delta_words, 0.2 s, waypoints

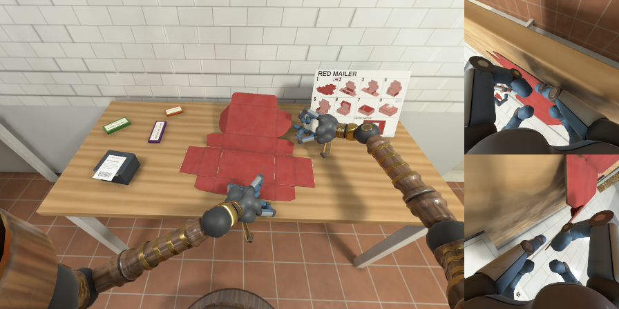R 297 651 738, -74 36 56, -36 -93 12, 15, tips 0 0 179, 35 0 132, 0 34 132, -34 0 132. L 93 719 416, 48 60 64, -36 80 -48, 8, tips 0 -6 175, 34 0 132, 0 -34 132, -35 0 132. Base. Camera 728, 0 76 65, 100 0 0

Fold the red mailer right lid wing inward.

R left 1 up 1 away 1 open 1i500500500m500499500r500500500 L down 4 away 1 tipaway 0 open 16t500516509i500500500m500500500r500500500 B500500500
